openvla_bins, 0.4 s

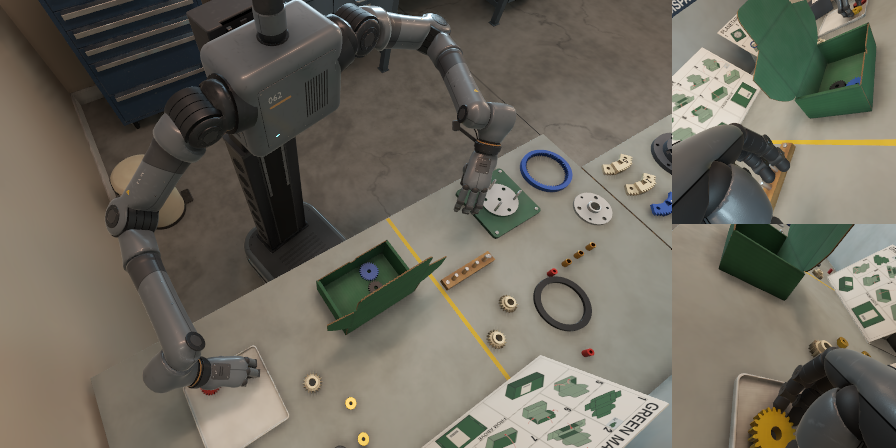R -242 368 942, -1 47 88, 100 -2 3, 40, tips 16 14 123, 26 72 124, 6 69 124, -13 41 58. L 354 -81 1048, -1 49 87, 24 -85 47, 75, tips 17 -1 124, 28 -93 125, 6 -93 124, -17 -93 121. Base. Camera 1892, 2 -47 -88

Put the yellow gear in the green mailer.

128 118 109 128 128 128 66 128 128 128 128 128 128 128 128 128 128 129 127 128 128 128 128 128 128 200 128 128 128 128 128 128 128 128 128 128 128 128 128 128 128
